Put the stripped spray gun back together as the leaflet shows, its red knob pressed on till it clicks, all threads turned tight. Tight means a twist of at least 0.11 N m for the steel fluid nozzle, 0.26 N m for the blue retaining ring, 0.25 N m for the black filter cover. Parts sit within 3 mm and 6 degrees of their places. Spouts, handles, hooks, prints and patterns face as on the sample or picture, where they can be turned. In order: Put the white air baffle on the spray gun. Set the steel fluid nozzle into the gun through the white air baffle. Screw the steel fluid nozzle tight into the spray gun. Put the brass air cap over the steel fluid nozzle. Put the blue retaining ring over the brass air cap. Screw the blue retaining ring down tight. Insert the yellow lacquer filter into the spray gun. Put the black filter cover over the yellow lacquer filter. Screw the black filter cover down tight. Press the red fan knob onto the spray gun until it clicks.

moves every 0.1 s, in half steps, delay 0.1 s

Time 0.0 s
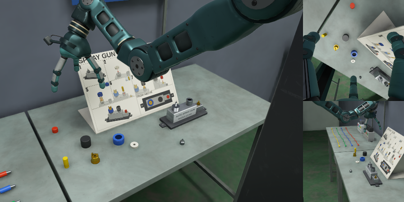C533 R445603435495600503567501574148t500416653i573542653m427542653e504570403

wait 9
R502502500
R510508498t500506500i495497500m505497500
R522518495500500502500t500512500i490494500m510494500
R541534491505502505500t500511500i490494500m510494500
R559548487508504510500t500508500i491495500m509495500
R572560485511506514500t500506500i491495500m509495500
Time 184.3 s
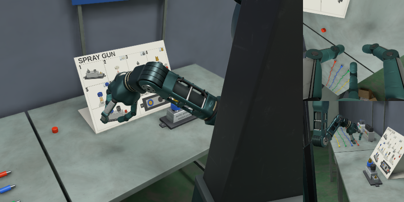C533 R474623418459590513546532418045t500469652i527515653m474515652e568599392

B544500507
B532500505
B520500503
hold
hold
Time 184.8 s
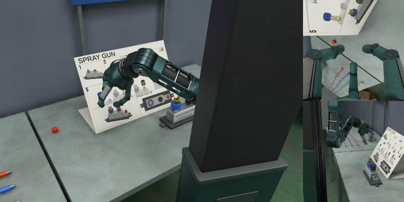C533 R468623437459591511548532418045t500469652i527515653m474515652e562599413

hold
hold
hold
hold
hold
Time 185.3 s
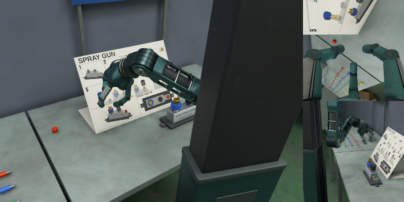C533 R468622436459590512548533418045t500469652i527515653m474515652e562599413

hold
hold
R496486499
R484474503
R459464509499498496500
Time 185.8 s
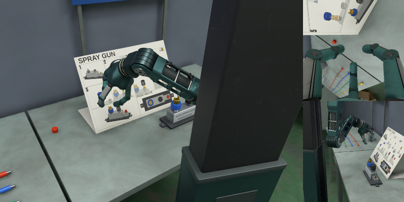C533 R468622437459590512548533418045t500469652i527515653m474515652e561600413

R432460515501496494500
R410464517501492494500
R399474517502488491500
R395482518502486491500
R395486518503486493500
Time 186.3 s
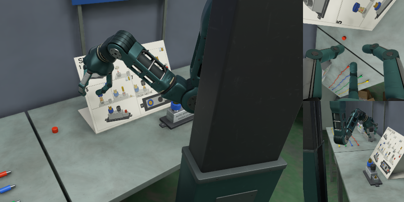C533 R450613440463592510554530421045t500469652i527515653m474515652e536600415

R395492518505484495500
R395500516505482495500
R394510512505480493500
R398522510502480491500
R416546501502482489500
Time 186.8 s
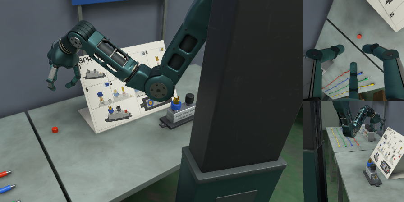C533 R422612444469595508567528432045t500469652i527515653m474515652e510593419

R440572494499482486500
R475592487497484478500
R505600487496486472500
R519604486496488472500
R520600490495490475500
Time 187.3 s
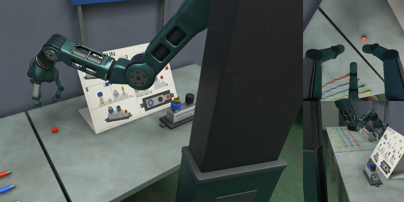C533 R410631443485599503581514443045t500469652i527515653m474515652e498586421

R515588493496494482500
R507572496498496490500
R503550497
R502530500
R502516500
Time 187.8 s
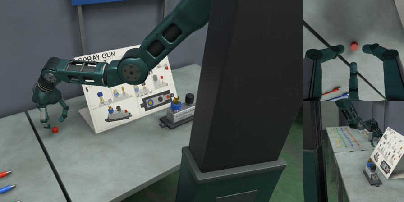C533 R414652441500600500585500448045t500469652i527515653m474515652e493582422

R500506500500500500500
R500500500
hold
R500500500t500503500i497498500m502499500
R500506502t500505500i495497500m504498500
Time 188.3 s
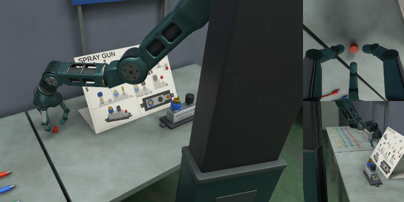C533 R414654441500600500585500448045t500469652i527515653m474515652e493582422

R500514502t500505500i495497500m504498500
R500524502t500505500i495497500m504498500
R500528500t500505500i495497500m504498500
R500524500t500505500i495497499m504498500
R500516500t500505500i495497499m504498500
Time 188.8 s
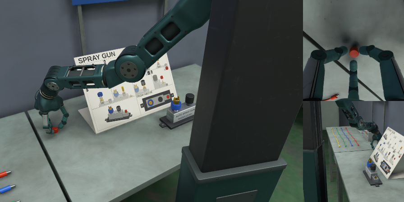C533 R414659441500600500585500448029t500477652i519511653m479512652e491581422

Rt500505500i495497500m504498500
Rt500505500m504497500
Rt500505500i496498500m504497500
Rt500501499i498499499m501499499
Rt500512493i484491490m515491491
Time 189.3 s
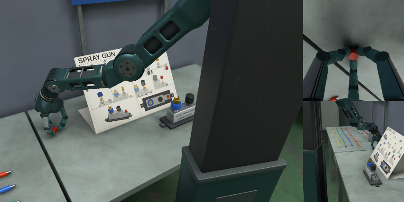C533 R414660441500600500585500448019t500483653i514508653m483510653e490580422

Rt500523486i471483478m528484479
Rt500530480i464479468m536479470
Rt500529481i465480470m535480472
R500498500i466480471m533481473
R500488500
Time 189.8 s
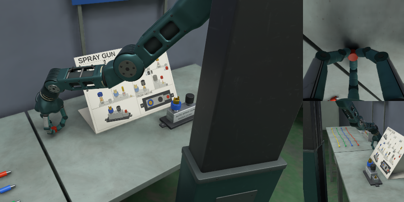C533 R414660441500600500585500448014t500484652i512507651m486508651e490580422

R501472496
R508452480500498502500
R517438464501496504500
R534426456501496506500
R550420459504500507500
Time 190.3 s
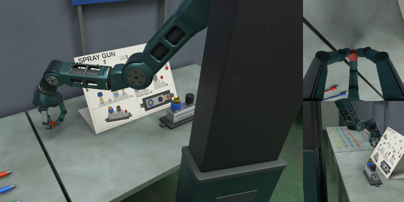C533 R416649436497600501586503449014t500484652i512507651m486508651e496585420

R570426475504508509500
R585438494504516511500
R593452515502522508500
R598462526501528504500
R596474537500534502500
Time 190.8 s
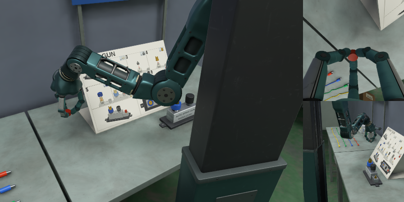C533 R436632434489599505579512440014t500484652i512507651m486508651e517596416

R590482540500536502500
R585486543498536500500
R581488544498536500500
R577492545500536500500
R575494543500536500500i467480472m532480474
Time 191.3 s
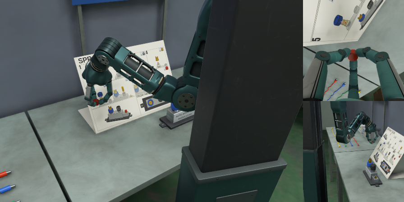C533 R459628444488599507556513418014t500484652i512507651m486508651e533600416

R575494543500536500500
R573494544502536500500i467480472m532480474
R573496544502536500500i467480472m532480474
R573496546500536500500i467480471m532480474
R576496547502536500500t500530480i467479471m532480474
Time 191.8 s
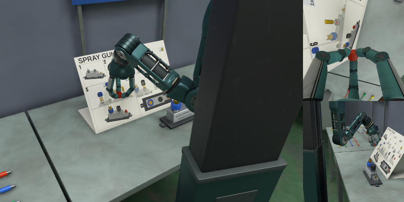C533 R479626456490599511526513404014t500484652i512507651m486508651e544601414

R576498547502536500500i467479471m532480474
R577498547502534500500t500529481i467479472m532480474
R580498548502534500500i467479472m532480474
R582498550504536499500i467479471m532480474
R587500551504536499500i467479471m532480474
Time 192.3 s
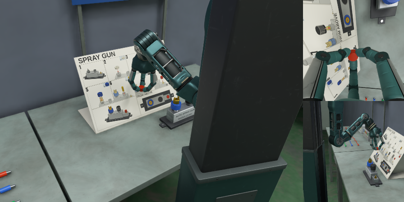C533 R499626469494599514494514401014t500484651i512507651m486508651e550601411

R591502552504536499500i467479471m532480474
R593504552502534498500i467479471m532480474
R594506549502534498500i468479471m532480474
R594508547502534498500i468479471m532480474
R597514543496534499500t500530480i468479471m532479474
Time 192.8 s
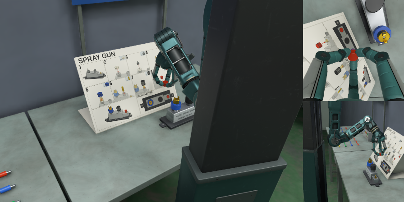C533 R524627482499599517463515408014t500484651i512507651m486508651e551601407

R596518539489532498500i468479471m532479474
R596524531486530501500i468479471m532479474
R592530521484530501500i468479471m532479474
R583540507486528503500i468479471m532479474
R570544493488524503500i468479471m532479474
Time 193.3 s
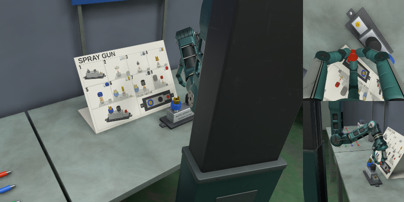C533 R549633490501600505438505421014t500484651i512507651m486508651e546601411

R554544482492518502500i468479471m532479474
R537538480496514499500i468479471m532479474
R519530486498508498500i468479472m532479474
R507522494i468479472m531479475
R500514498i468479472m531479475
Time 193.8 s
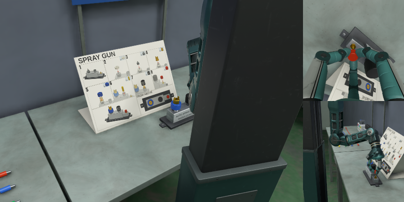C533 R559643486500600500429499430014t500484651i512507651m486508651e546601410

Ri468478472m531479475
R500500500i468478472m531479475
Ri468478472m531479475
Ri468478472m531479475
Ri468478472m531479475
R500502500i468478472m531479475
R502504502i468478472m531479475
R502508500i468478472m531479475
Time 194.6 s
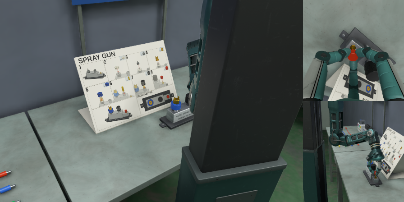C533 R559644486500600500429500430014t500484651i512507651m486508651e546601409

R502510500i468478472m531479475
R500512500i468478472m531479475
R500510500i468478472m531479475
R500510500i468478472m531479475
R500512500i468478472m531479475
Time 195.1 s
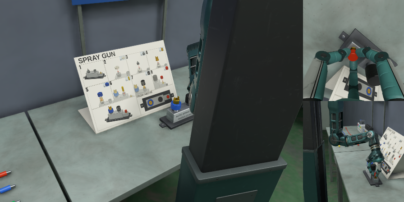C533 R560647486500600500429500430014t500484651i512507651m486508651e546601409

R500512500i468478472m531478475
R500512500i468478472m531478475
R500508500i468478472m531478475
R500504500i468478472m531478475
Ri468478472m531478475
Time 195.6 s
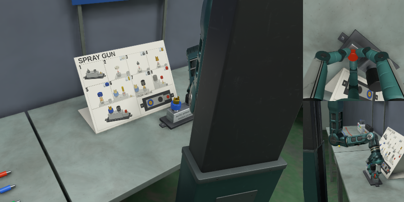C533 R560649486500600500429500430014t500484651i512507651m486508651e546601408

Ri469478472m531478475
Ri469478472m531478475
R500506500i469478472m531478475
R500512500i469478472m531478475
R500516500i469478472m531478475
R500522500t500530480i469478473m531478475
R498526500i469478473m531478475
R498530500t500528482i466480471m534480472
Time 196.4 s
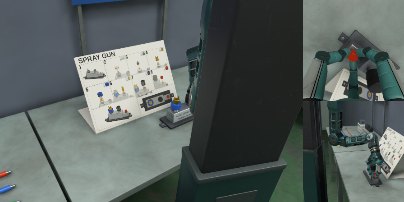C533 R560650486500600501429501430014t500485651i512507651m486508651e546601408

R500532500
R500532502
R500530502m533481474
hold
hold
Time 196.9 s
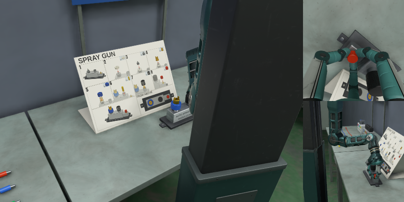C533 R559651485501600501429501430013t500484651i512507650m487508649e546601408

R500516502
R500506502
R500500502
R500496502
hold
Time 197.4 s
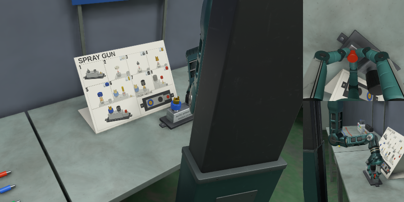C533 R559651485500600500429500430013t500483651i511507651m487508650e546601408

hold
R502496502t500524487i473485480m526485482
Rt500508496i490494494m510494495
R500496502t500499500i501500500m500500499
Rt500499500m499500500
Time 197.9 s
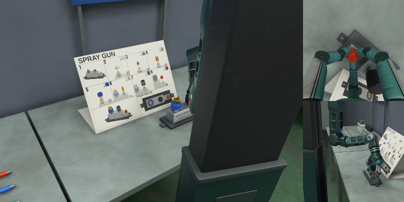C533 R559651485500600500429500430014t500483652i512507651m486508651e546601408

Rt500499499i501500499m499501499
R502498502t500498499i501500499m499501499
Rt500494500i506503500m496503500
Rt500489501i513508500m488507501
R500498500t500485501i517510501m483510502
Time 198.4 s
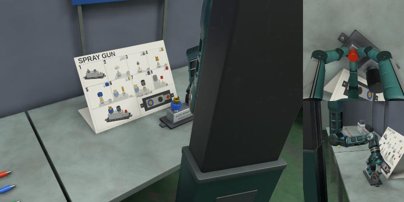C533 R560650486500600500429500430023t500478652i516509651m483510650e546601408

R500496500t500488500m487507501
R500490498
R500480498502500500500t500497500m498501500
R499456496504500499500
R499436494508500498500
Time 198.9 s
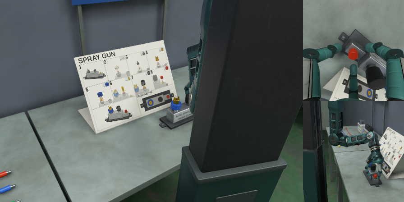C533 R560648486500600500429500430058t500463652i532519652m467519652e546601408

R497428488518500496500
R495430478525500495500
R494440471529500494500
R493450467530500496500
R495470477522500497500
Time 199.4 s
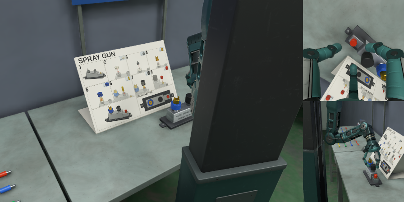C533 R559630482504598518429515431059t500462652i533519652m467519652e546600398

R498488490
hold
hold
hold
hold
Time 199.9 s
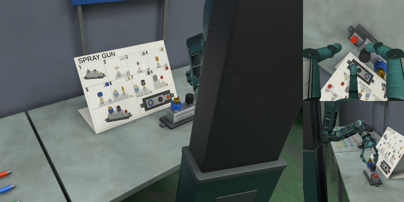C533 R558626479505596527429523433059t500462652i533519652m467519652e548598390

R500490498
R500480498
R500464500
R500452502
R501458504
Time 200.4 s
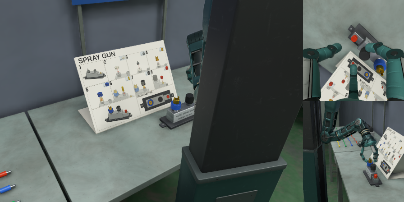C533 R558622479505596527429523433059t500462652i533519652m467519652e548598392

R500478502
hold
hold
hold
hold
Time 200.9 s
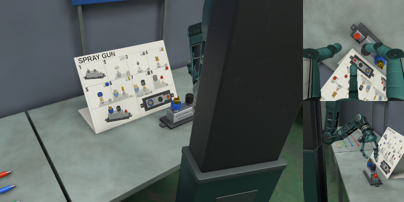C533 R558616480505596527429523433059t500462652i533519652m467519652e547599396

hold
hold
hold
R500500500
hold
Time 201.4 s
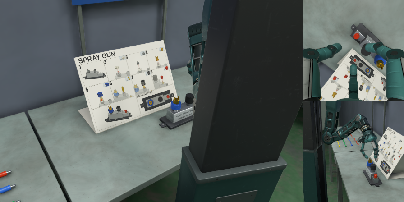C533 R558617480505596527429522433059t500462652i533519652m467519652e547599396

hold
hold
hold
hold
hold
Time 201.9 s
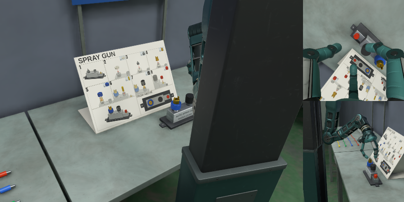C533 R558617480505596527429522433059t500462652i533519652m467519652e547599396

done
